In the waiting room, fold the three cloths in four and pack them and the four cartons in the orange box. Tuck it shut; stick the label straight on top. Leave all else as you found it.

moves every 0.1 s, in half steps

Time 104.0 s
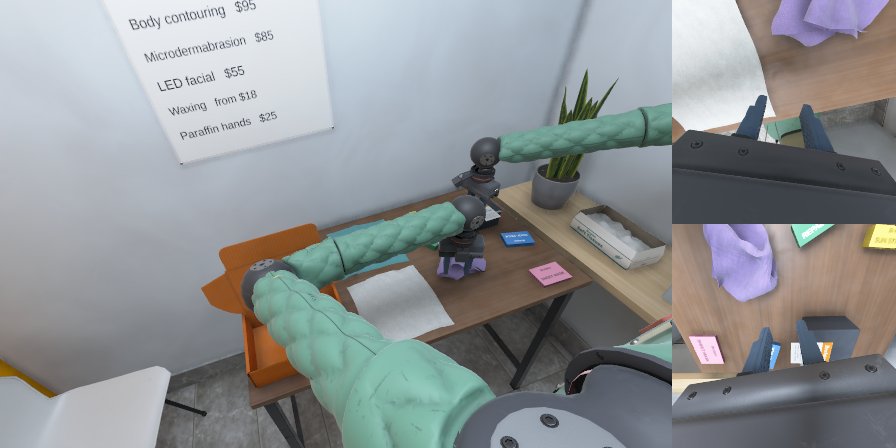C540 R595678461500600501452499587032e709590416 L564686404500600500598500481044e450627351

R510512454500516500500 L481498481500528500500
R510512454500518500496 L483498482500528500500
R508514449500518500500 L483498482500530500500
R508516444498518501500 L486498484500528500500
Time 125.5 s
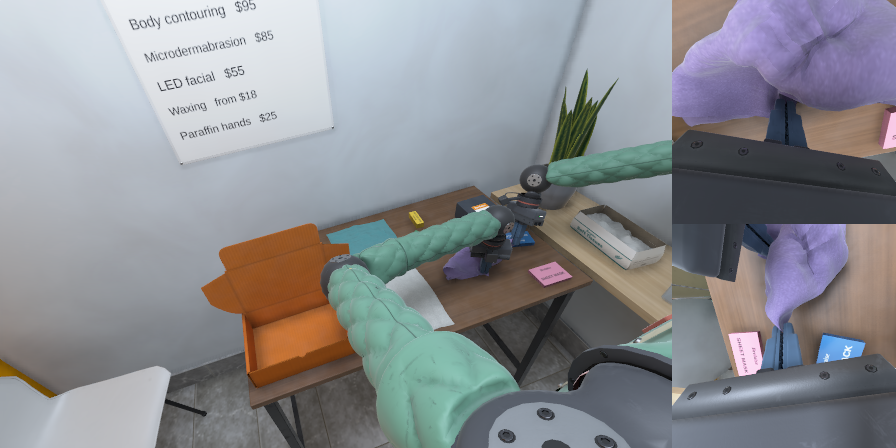C540 R624699442478592467466524591002e733596397 L597712427500600500597500476001e488641364

R501474496507500495500 L481456488500528500500
R500472494507500495500 L478456486499528498500
R500472494505500496500 L477456489499530498500
R500474494507500495500 L475458488500530500500
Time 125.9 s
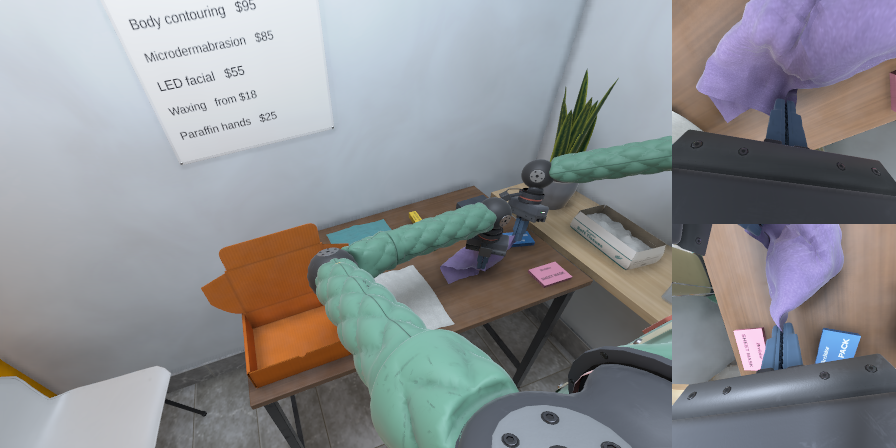C540 R624694441481594471467522592002e734594396 L592704425501600500590499456001e482636365

R499474492507500495500 L476462487500530500500e482468508
R499472490509500495500 L474462486500530500500
R498472488509500495500 L473464484500530500500
R495472485509500495500 L474464481500530500500
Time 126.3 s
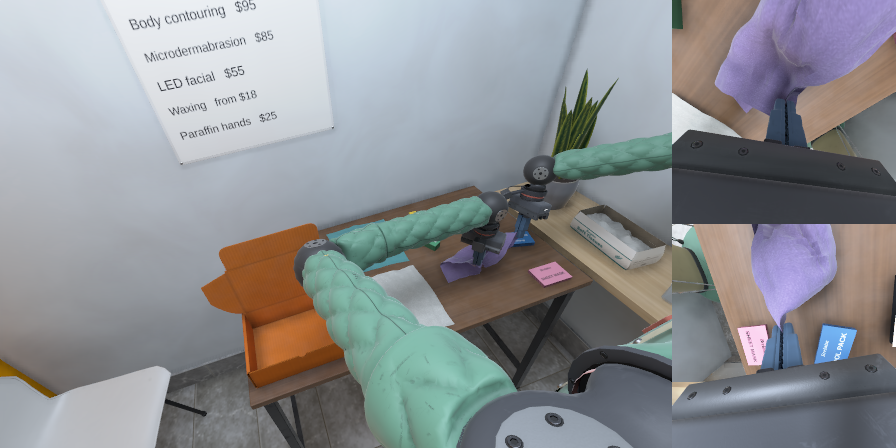C540 R624689439485596477468517593002e736592395 L587697422500600500578500438001e475629365

R494470483509500495500 L472466480500530500500
R493470481509500495500 L471466478500530500500
R493470481508500493500 L471466478500530500500
R493468479508500493500 L469464479500530500500
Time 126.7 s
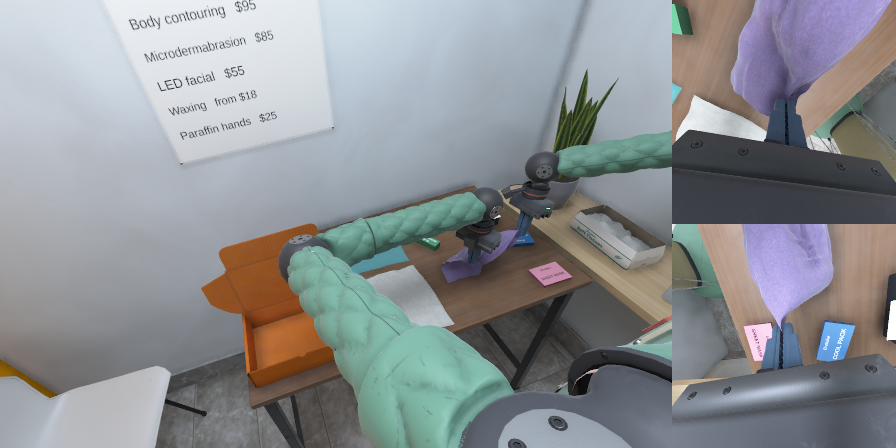C540 R623683436489598483468513594002e737590394 L581690418500600500563500422001e468624364

R490466478509500495500e498488505 L471462478500530500500
R492466477509500495500 L471462476500528500500
R490464476509500495500 L470460474500524500500
R488462472509500495500 L468458475500520500500
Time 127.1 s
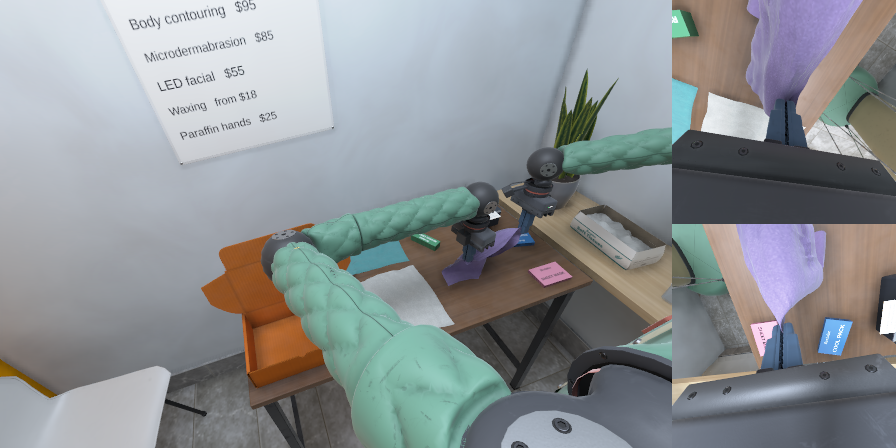C540 R621676432492599489469508595002e738587393 L575682414500600500547500412001e461618362

R483460470508500493500 L466456474500518500500e467470490
R480458467508500493500 L462454471500514500500e466470488
R477454464509498495500 L461450467500514500500e465470485
R480452460509500495500 L467450465498514501500e469474485
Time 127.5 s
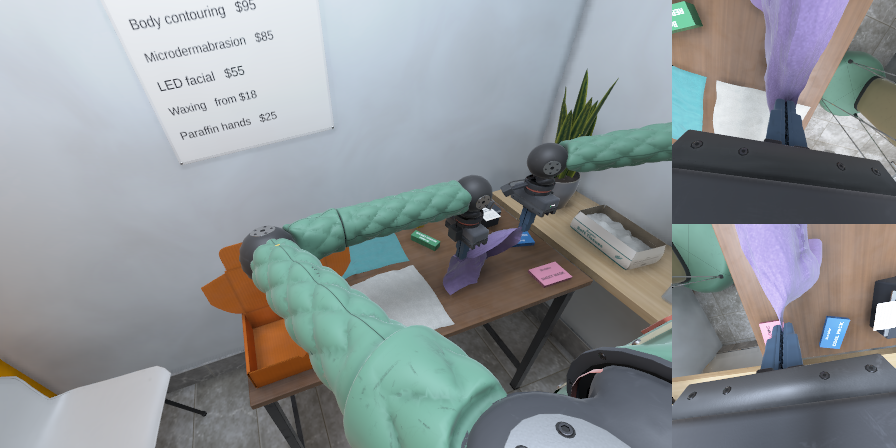C540 R617668425497600495469503595002e737586394 L568673408501600500537500407001e452611359

R487450462509500495500 L474450469498514501500e475474490
R497450467509500495500 L482450472500512500500e481474494
R504450469 L493446473
R509450471501500497500 L500448470
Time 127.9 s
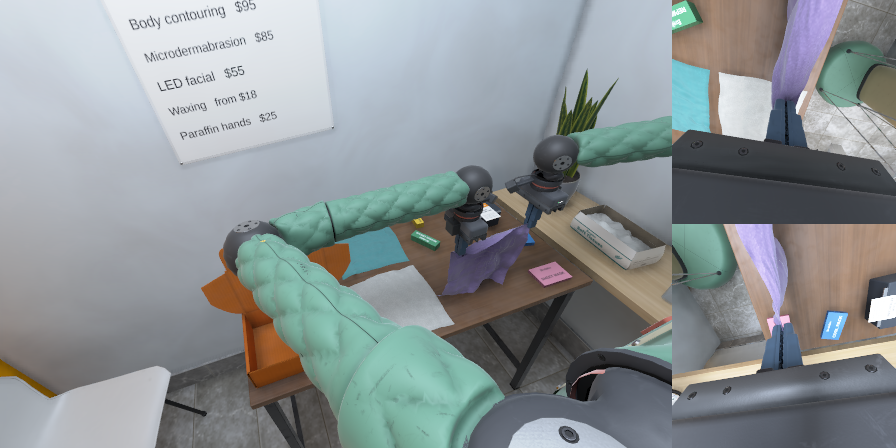C540 R616658419499600500469500595002e738583394 L565663403501600500531500405001e447605357

R511448471 L504450469
R512452473 L504454469
R509462478 L504462475
R507472483 L502472482
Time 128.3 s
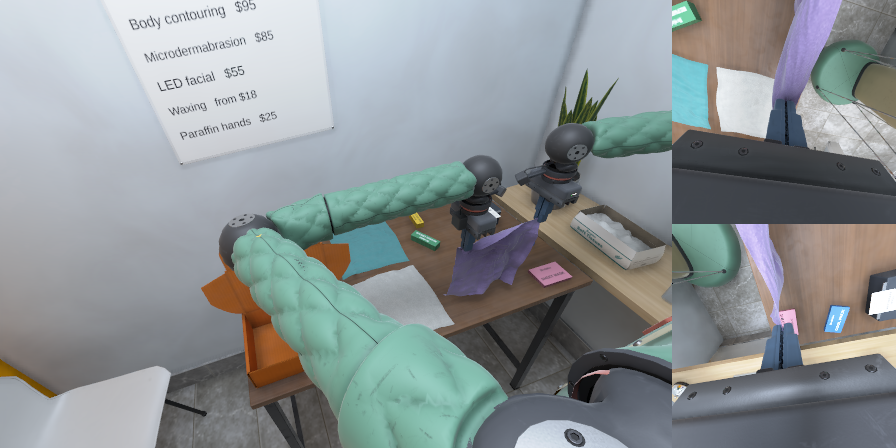C540 R618650414500600500469500595002e741581391 L566654398501600500531500405001e446601357

R503482490 L501484489
hold
hold
hold
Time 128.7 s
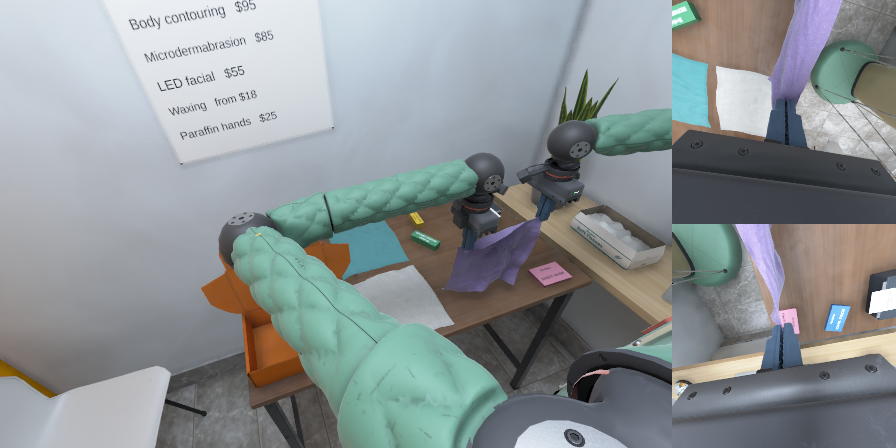C540 R618649414500600500469500595002e741580390 L566653397501600500531500405001e446600357

hold
hold
hold
hold
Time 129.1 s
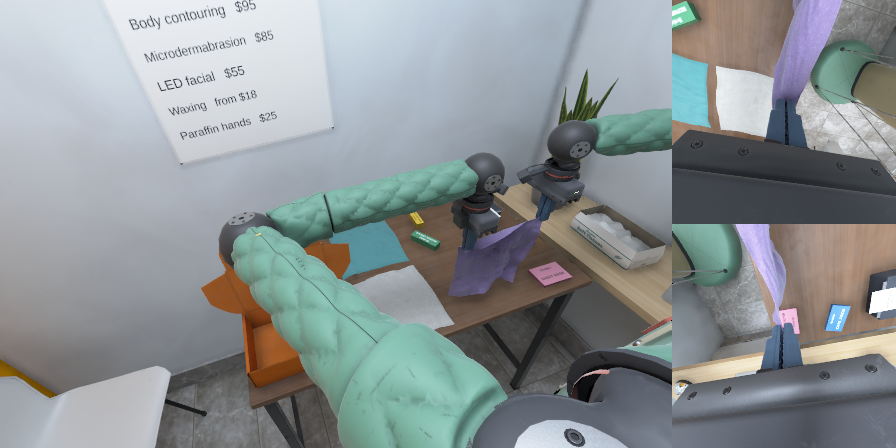C540 R618649413500600500469500595002e741580390 L566653397501600500531500405001e446600357

hold
hold
hold
hold
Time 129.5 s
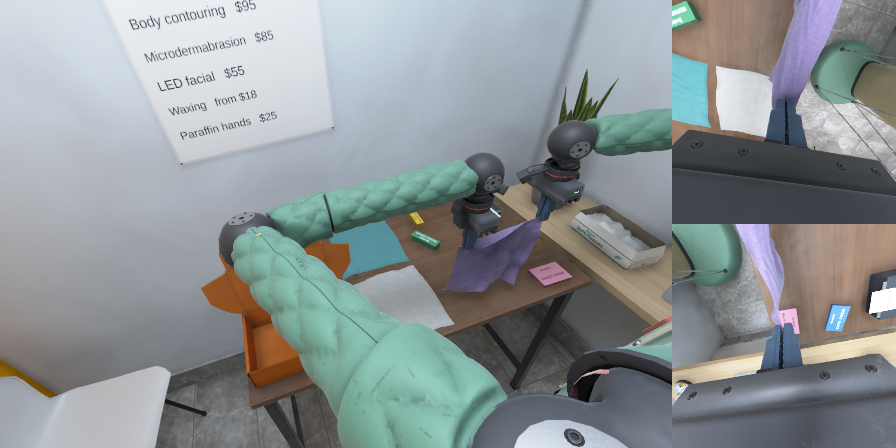C540 R618649413500600500469500595002e741580390 L566653397501600500531500405001e446600357

hold
hold
hold
hold
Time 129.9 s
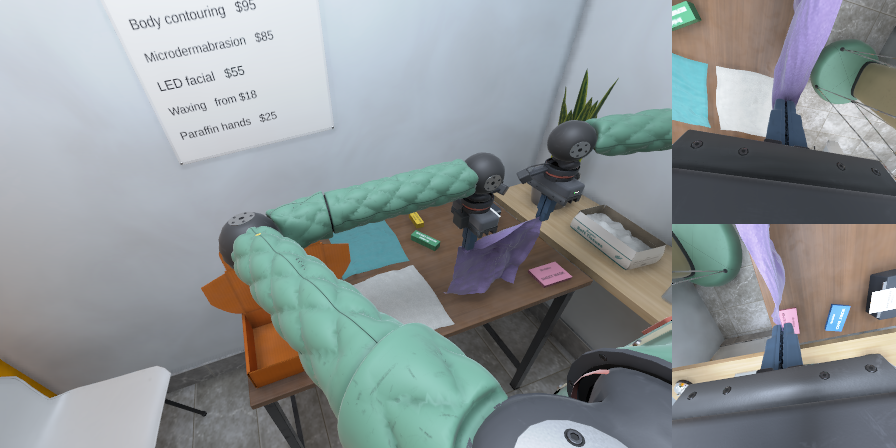C540 R618649413500600500469500595002e741580390 L566653397501600500531500405001e446600357

hold
hold
hold
hold
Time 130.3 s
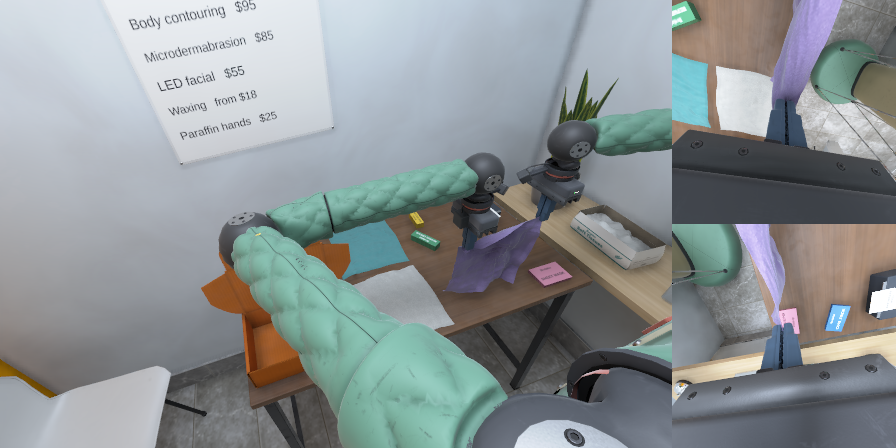C540 R618649413500600500469500595002e741580390 L566653397501600500531500405001e446600357

hold
hold
hold
R506498485 L503500484
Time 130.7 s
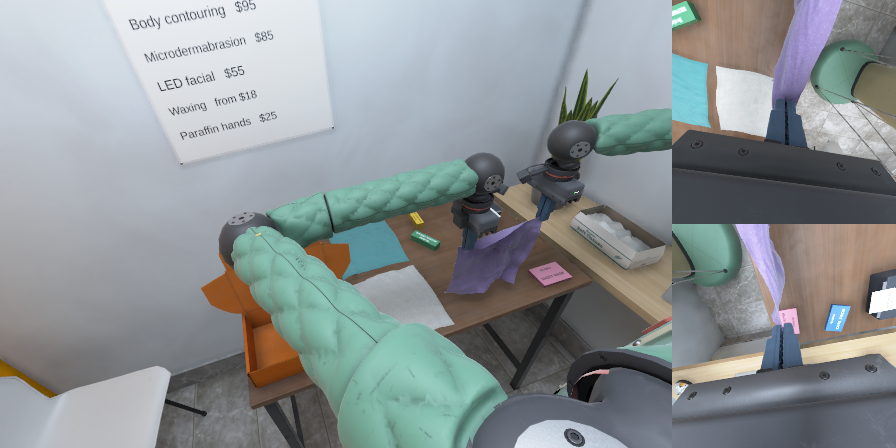C540 R618649413500600500469500595002e741580390 L566653397501600500531500405001e446600357

R511500471 L508502470
R515504457 L517506456
R515510450 L518510449
R513514453e509502489 L517516452499500503500
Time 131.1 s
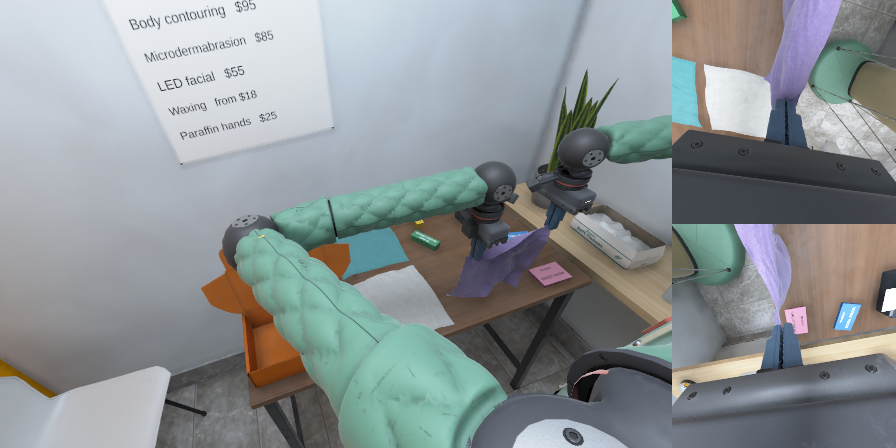C540 R621650405500600500469500595002e744581387 L570655388501600500531500405001e447602358

R508518463e504502494 L513520464
R504522482e498506501 L506524481
R499528498e492512507 L499530498
R491532518e484512516 L491534518
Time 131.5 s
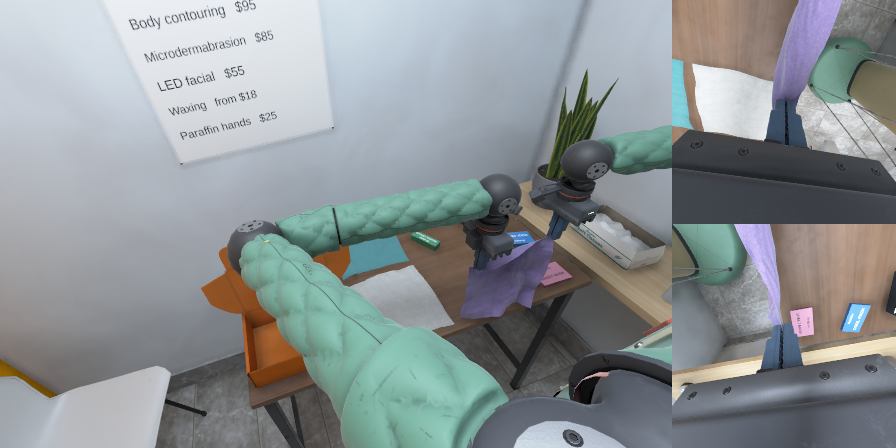C540 R622656402500600500469500595002e745582386 L571661386500600499531499405001e448606358

R487536530e478512522 L487536530
R486534534e477508525 L486536532
R486532534e477512525 L486532532e502510499
R485526537 L486526534
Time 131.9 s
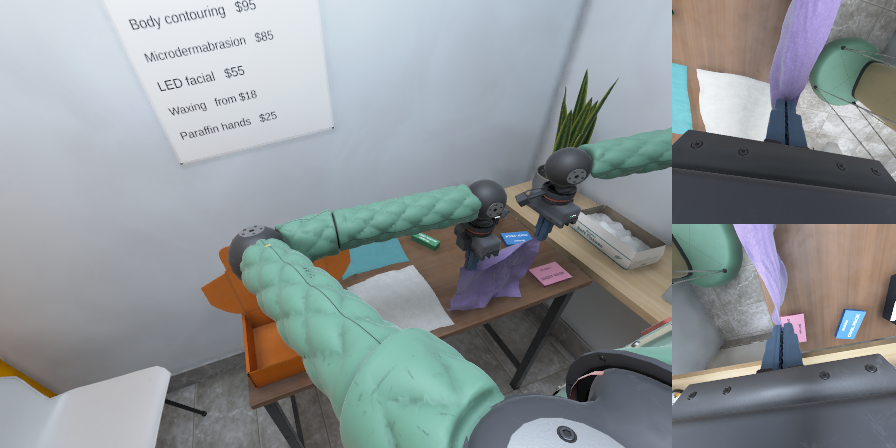C540 R619664410500600499469501595002e741584390 L568668394500600499531499405001e448609357

R486526534 L486524534
R485526537 L486528534
R486524539 L485524535
R484522539 L485524537
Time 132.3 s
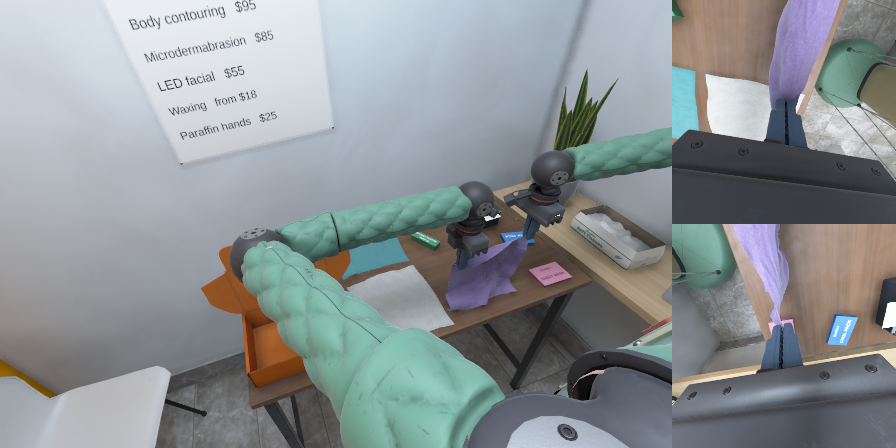C540 R616669419500600500469500595002e737586394 L566674402500600499531499405001e449610356

R484522539 L485522537
R486524539 L485522535
R486524539 L485522535
R485522537 L486524534
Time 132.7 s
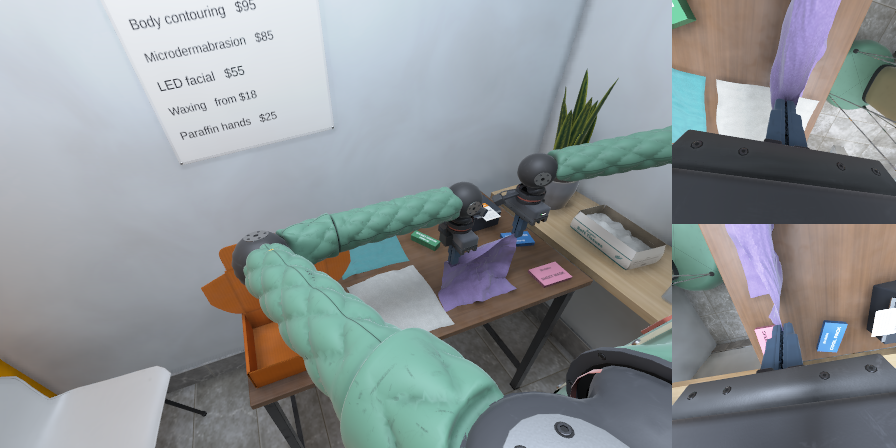C540 R613675428500600499469500595002e733588398 L563680410500600499531499405001e449612356

R486522539e469508526 L486522534
R486524539e469508526 L486522534
R484522539e467508526 L486522534
R486522539 L486522534
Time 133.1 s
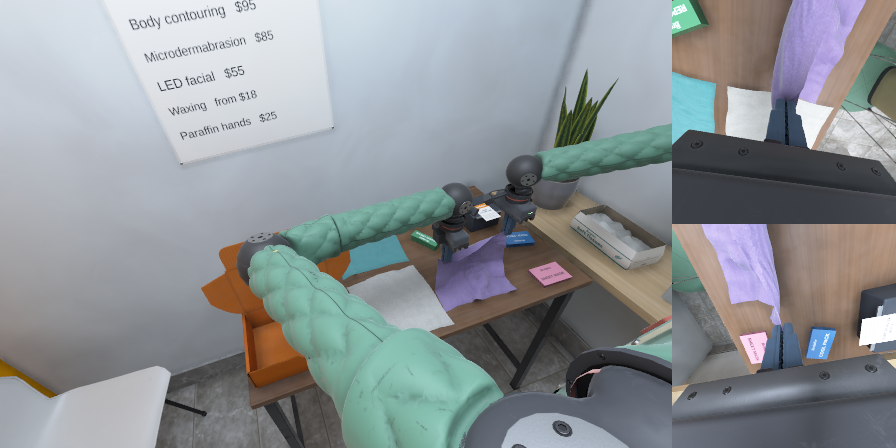C540 R610681436500600500469500595002e728590403 L561685418500600499531499405001e451614357

R484522539 L485520535
R486522539 L485520535
R486520539 L485518535
R486520539 L485518537e519504512
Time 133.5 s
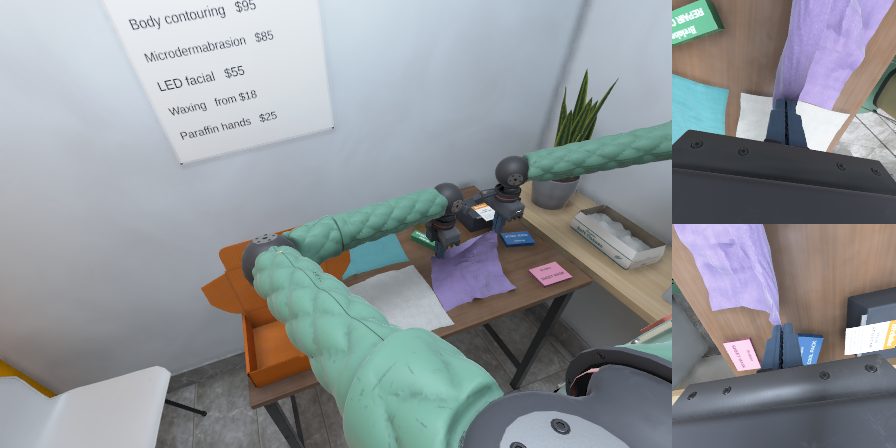C540 R608686445500600500469500595002e723592406 L558690426500600499531499405001e453615357

R484520539 L485518537
R485518537 L486516534
R486516534 L487514530
R490510527 L489508523
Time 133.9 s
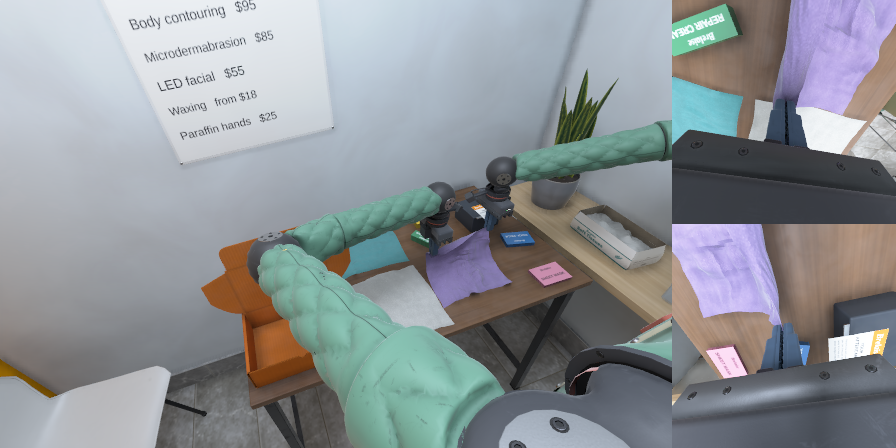C540 R605690453500600499469500595002e718594410 L555693433500600499531499405001e455616359

R493506517 L492506513
R496500508 L496502506
R498498501
hold
hold
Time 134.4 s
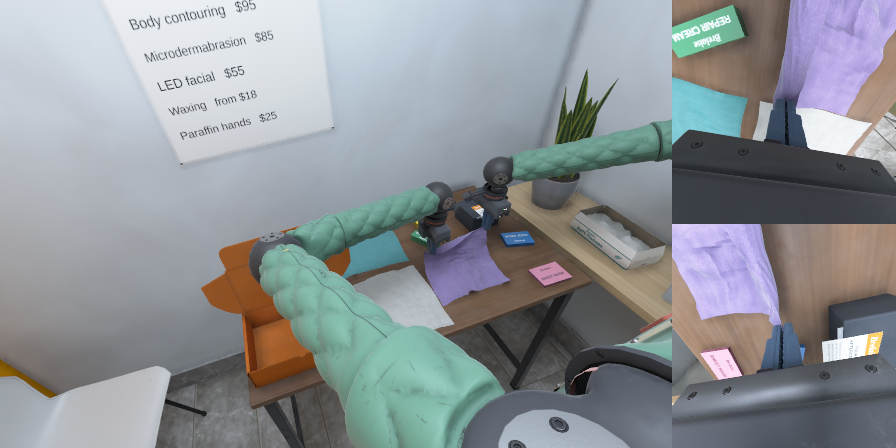C540 R604691455500600500469500595002e716595411 L555694435500600499531499405001e456616359

hold
R499494492 L500496494
R501494485503502501500 L501496489
R503492473504502501500 L500496483501502502500
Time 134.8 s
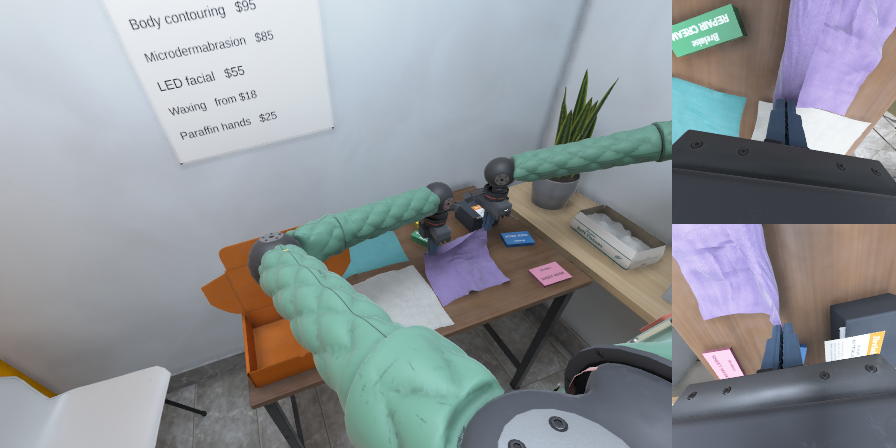C540 R605691453499600501470499595002e717595410 L555694434500600499531499405001e455616359

R505492466506502500500 L503496478
R506490462507502502500e509496495 L503496473502504499500
R505494460507504502500 L502496474
R506494462507504502500 L502496474500504500500
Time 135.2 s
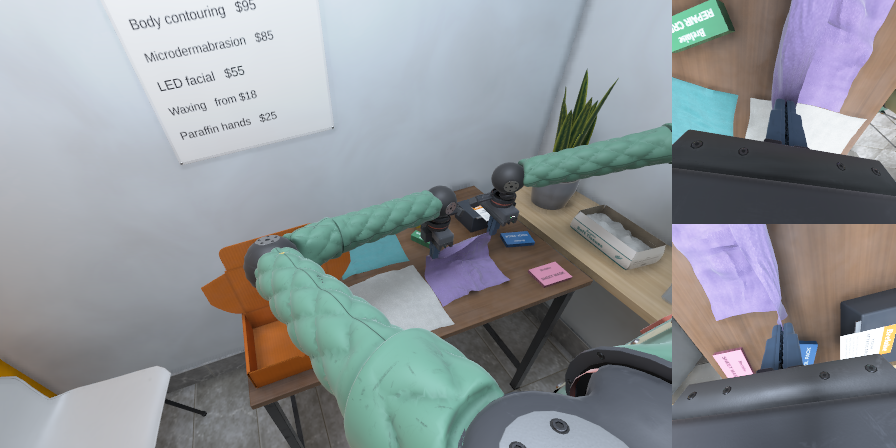C540 R606690446499600506472494596002e720594408 L555694429500600500529500404001e453617358

R506496462507502502500 L503498473
R506498462507500502500 L505500473500502500500
R506502462510500503500 L503500473e499502498
R506504462511502502500 L503504472
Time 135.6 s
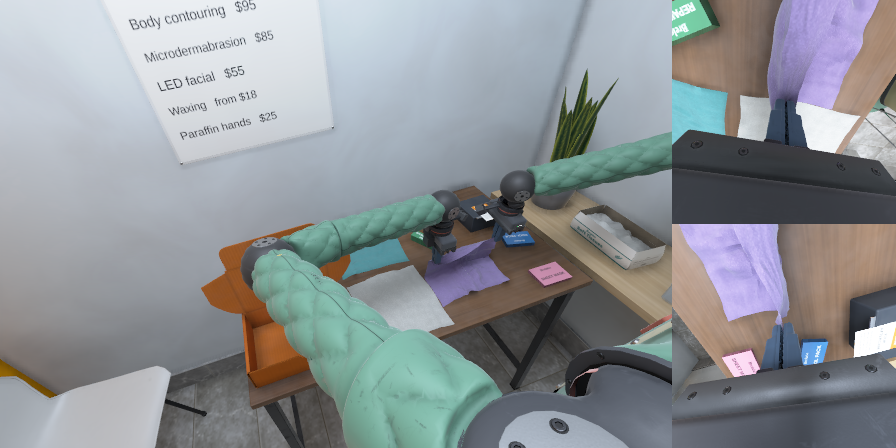C540 R607690439497599512472488595002e724594405 L556694424500600500528500404001e452617356

R506508462512500504500 L503506472
R504514463512500504500 L502512470
R507518464511500502500 L503514472
R505518465511500502500 L503518472
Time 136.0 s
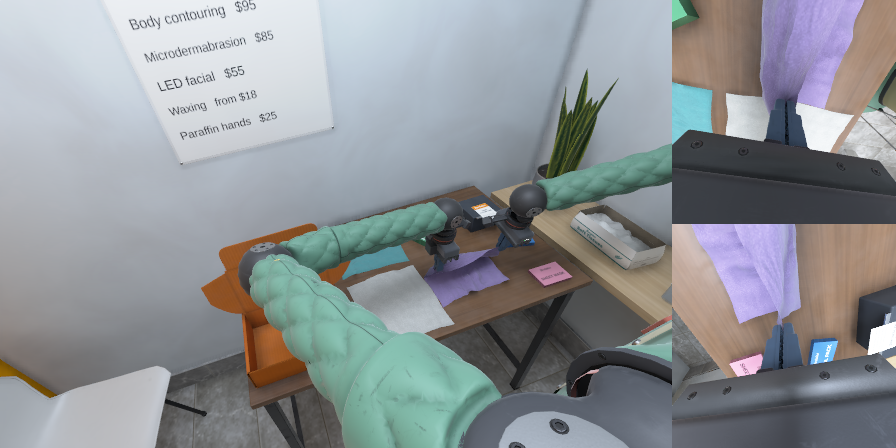C540 R608694432495598520473479594002e728596401 L557698418500600500528500404001e451619355

R505518466512500504500 L502516476
R506520468512500504500 L502516476
R504520469512500504500 L504516475
R503522472514500504500 L502518476
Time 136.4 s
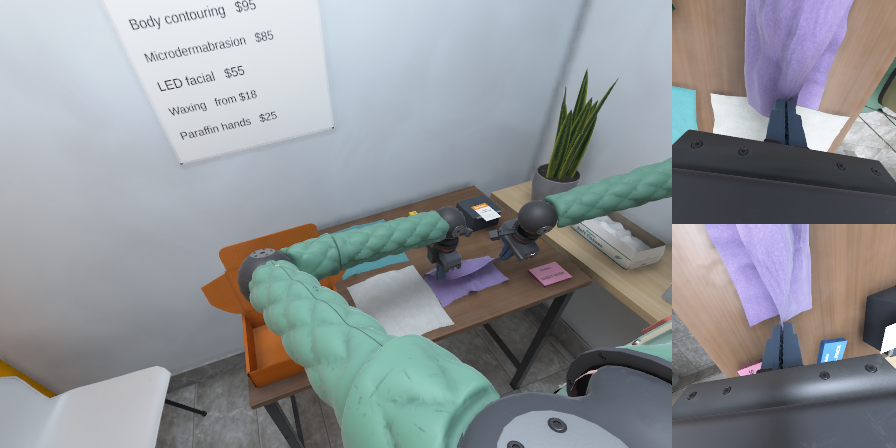C540 R609698425492595529474470592002e730599399 L558702414500600500528500404001e450621353

R503524473514500504500 L501520478
R503526473514500504500 L500520481
R504526475514500504500 L502522480
R502528476514500504500e496520499 L502522480
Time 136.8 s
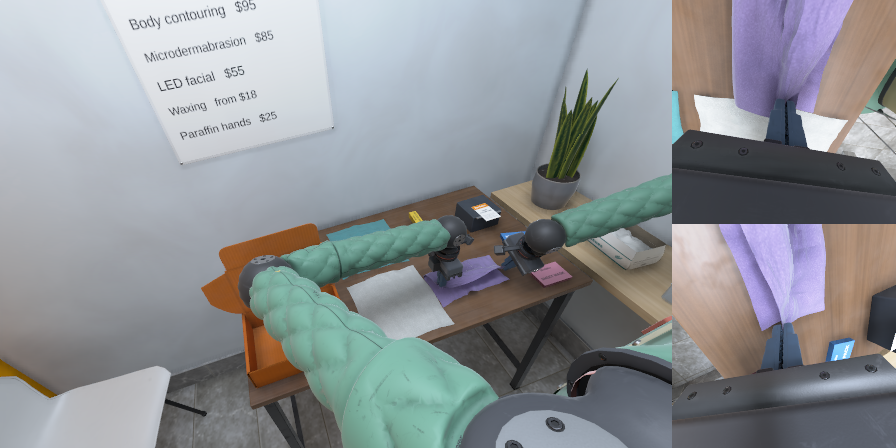C540 R610704421490592538475460588002e731603397 L558707410500600500528500404001e450624351

R503528478515500506500e496516499 L502524482
R502528480514500504500e496520499 L501524485
R502526482512500504500 L500522487
R502520487510500503500 L501518489
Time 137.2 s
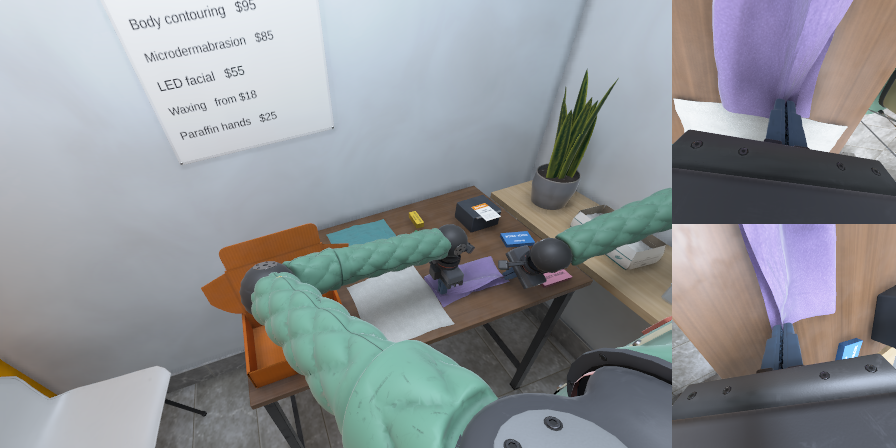C540 R611711417487588546476452584002e731607396 L558712408500600500528500404001e450627350

R501512491507500502500 L500512494
hold
L499500496
hold
hold
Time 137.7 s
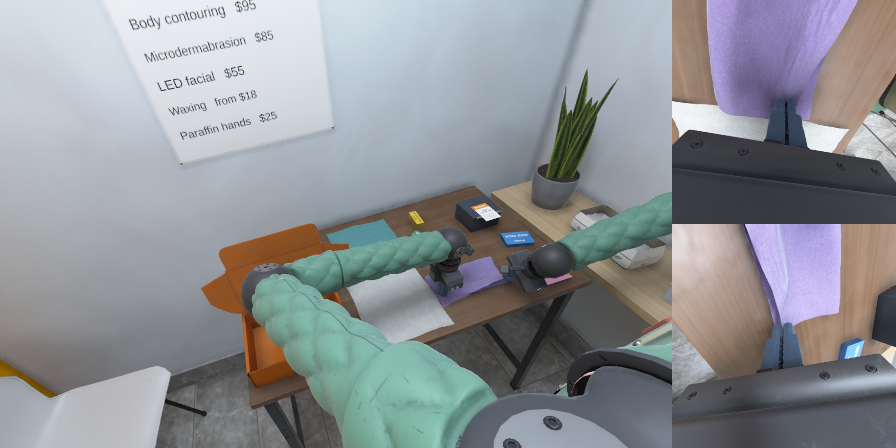C540 R611712417486587548476450583002e731609395 L559713407500600500528500404001e450628349

hold
R501498496500500500505 L500498494500500500510
R502500493500500500508 L501500491500500500508
R502500493 L501500491
R501498491497500499508 L501500491500500500508e504498505
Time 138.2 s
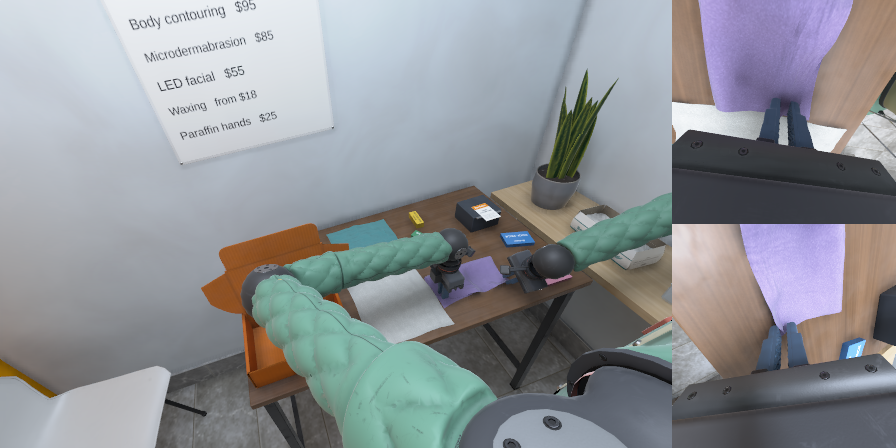C540 R611712416486587548476450583010e731609395 L559714406500600500528500404010e450629349

R501496491493500498500
R501494489490500497507 L500496494502500499518
R501492489490500497500 L501494496
R501490489492498496500 L501494496
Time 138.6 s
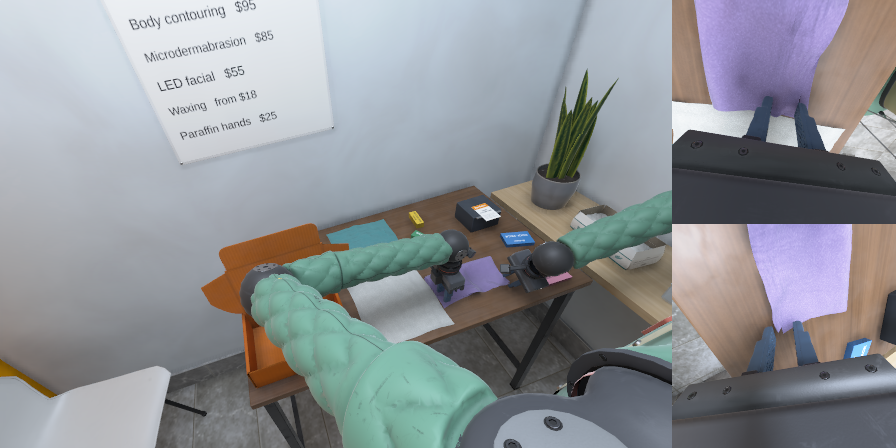C540 R611712414488590543476455586024e731608395 L559714405500600501528501404030e450628349

R502492493495500498500
R501496496 L499496496
hold
hold
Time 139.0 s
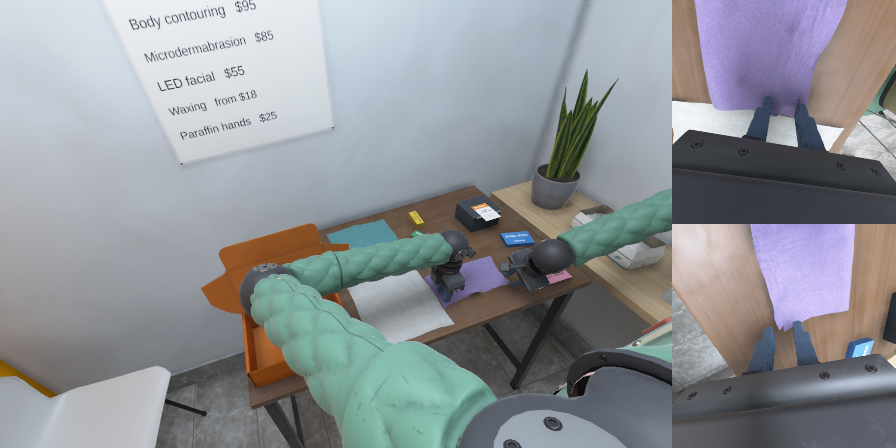C540 R612711414489591541475458587024e731607395 L559713405500600501528501404030e450628349

R499488496496500499500 L499488498
R501478496490500497504 L499476498498500501505
R501464496483498495500 L499464498
R499454496479498495504 L499456498499500498507
